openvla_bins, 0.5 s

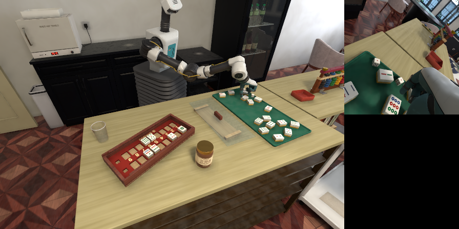R 472 -134 1102, 10 78 62, 89 -35 29, 28, tips 14 17 124, 15 76 126, 6 43 74, -10 41 66, -22 39 60. Base. Camera 611, -3 -80 -60

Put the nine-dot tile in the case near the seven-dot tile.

129 128 129 128 128 128 74 128 128 128 128 128 128 128 128 128 128 128 128 128 128 128 128 128 128
